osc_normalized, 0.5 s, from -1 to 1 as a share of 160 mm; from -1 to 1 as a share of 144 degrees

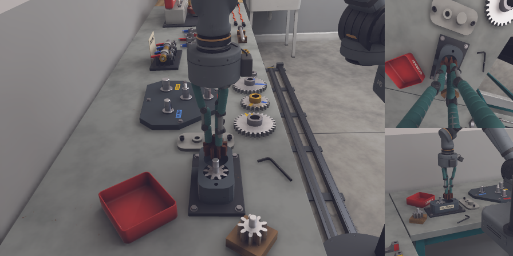R 567 150 114, 0 1 -100, -51 -86 -1, 13. Camera 569 751 520, 6 -84 -54, -100 -4 -5

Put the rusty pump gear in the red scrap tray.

[0.001, 0.000, 0.063, 0.000, 0.000, 0.000, 0.99]
